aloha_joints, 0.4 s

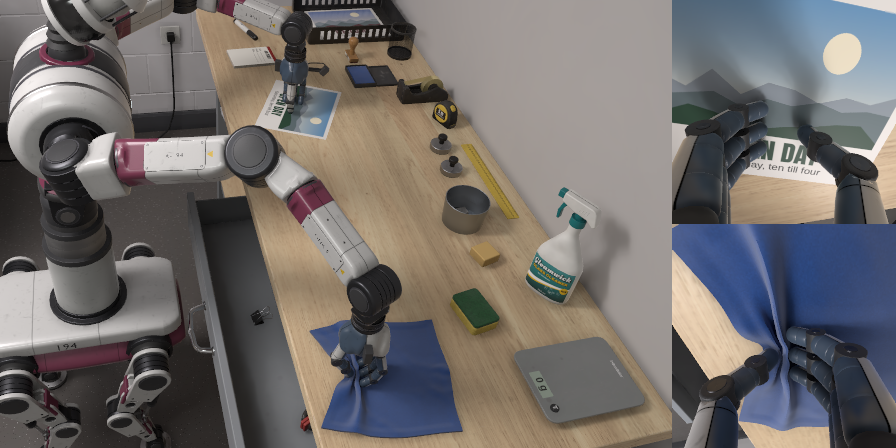R joints 114 14 -57 62 55 -68 -52, 552 -607 921, 0 0 -100, 98 -20 0, 9, tips 0 -14 145, 23 12 146, 0 12 147, -23 12 146. L joints 105 42 72 75 99 79 -80, 639 312 919, 1 0 -100, -36 -93 0, 30, tips 0 23 146, 23 -24 147, 0 -24 147, -23 -25 147. Torso joints 194. Camera 185 -1321 2029, 27 68 -68, 96 -27 11
[1.829, 0.727, 1.257, 1.301, 1.728, 1.382, -1.396, 0.23, 0.000, 0.023, 0.146, 0.023, -0.024, 0.147, 0.000, -0.024, 0.147, -0.023, -0.025, 0.147, 1.993, 0.244, -0.991, 1.080, 0.959, -1.184, -0.914, 0.07, 0.000, -0.014, 0.145, 0.023, 0.012, 0.146, 0.000, 0.012, 0.147, -0.023, 0.012, 0.146, 0.194]

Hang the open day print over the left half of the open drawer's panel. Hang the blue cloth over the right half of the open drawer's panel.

[1.824, 0.726, 1.256, 1.295, 1.731, 1.381, -1.401, 0.23, 0.000, 0.023, 0.144, 0.023, -0.023, 0.147, 0.000, -0.023, 0.147, -0.023, -0.024, 0.148, 1.992, 0.244, -0.991, 1.079, 0.958, -1.185, -0.912, 0.00, 0.000, 0.011, 0.132, 0.023, -0.001, 0.141, 0.000, -0.002, 0.141, -0.023, 0.000, 0.141, 0.194]
